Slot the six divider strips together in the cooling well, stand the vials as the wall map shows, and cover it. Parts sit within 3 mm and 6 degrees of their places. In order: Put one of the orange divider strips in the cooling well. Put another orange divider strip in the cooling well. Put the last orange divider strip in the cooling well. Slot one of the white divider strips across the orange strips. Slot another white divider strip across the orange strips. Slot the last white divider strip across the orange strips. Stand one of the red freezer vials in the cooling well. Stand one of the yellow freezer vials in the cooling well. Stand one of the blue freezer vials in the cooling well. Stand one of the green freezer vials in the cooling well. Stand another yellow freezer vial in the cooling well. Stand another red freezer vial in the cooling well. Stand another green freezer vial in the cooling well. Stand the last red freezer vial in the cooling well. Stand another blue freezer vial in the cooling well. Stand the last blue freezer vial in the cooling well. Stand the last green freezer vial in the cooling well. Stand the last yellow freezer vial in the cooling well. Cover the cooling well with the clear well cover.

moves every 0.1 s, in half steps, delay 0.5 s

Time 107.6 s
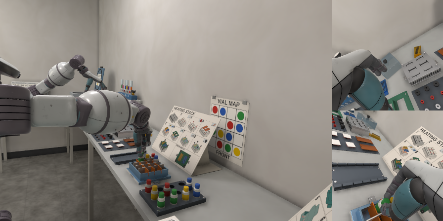C509 R479590492500599510531490595004t522540653i524573655m509556579e409523370 L377539647500600500416500445119t522514652i530370654m506370654e261546656

Rt500499500
Ri500501500
Rt500497500i500502500
Rt500495500i499507500m500499503
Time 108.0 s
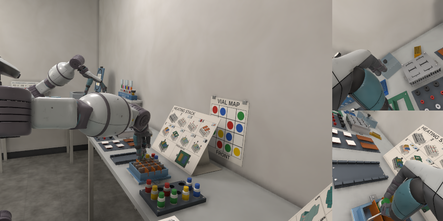C509 R479592493500599510531490595005t522540653i524573655m509556579e409523371 L377539647500600500416500445119t522514652i530370654m506370654e261546656

Ri499506500m500500505
Rt500498500m500497507
R500498500m500499508
R499488498t500501500m500501505
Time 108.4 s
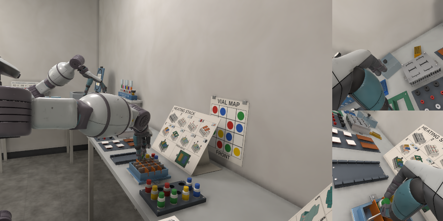C509 R479592493500599510531490595007t522538653i524575655m509556579e409523371 L377539647500600500416500445119t522514652i530370654m506370654e261546656

R500474494m499501505
R506458479
R510450459m500500503
R518454431m500500502
